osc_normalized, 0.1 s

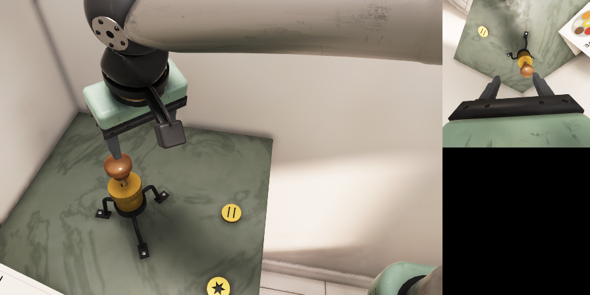R 566 -96 1138, 18 -18 -97, 71 71 0, 70. Camera 405 208 1492, 9 -65 -75, -99 -17 2

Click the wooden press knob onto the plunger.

done
